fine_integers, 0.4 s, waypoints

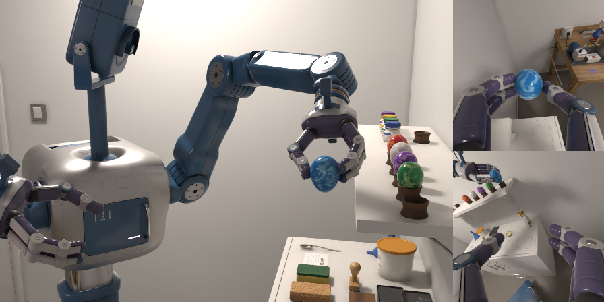R 593 -192 1316, 45 81 -38, 73 -58 -36, 69, tips 0 -48 146, 12 39 147, -12 39 147. L 701 157 1376, 59 -60 -54, -77 -63 -13, 37, tips 0 28 145, 12 -28 147, -12 -26 146. Camera 1268 -373 1582, -83 51 -22, 53 85 -1
59304,-19213,131573,-20193,-6889,-10577,6931,0,-4751,14558,1152,3890,14656,-1152,3890,14656,70064,15704,137601,22355,-11509,13077,3716,0,2760,14508,1152,-2753,14653,-1151,-2579,14614

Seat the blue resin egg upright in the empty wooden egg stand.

61404,-16155,136823,-21875,-6270,-9876,5335,0,-3773,14510,1151,3426,14607,-1151,3427,14607,66840,6406,138543,21351,-12491,12649,2212,0,1360,14109,1151,-1613,14358,-1152,-1698,14359
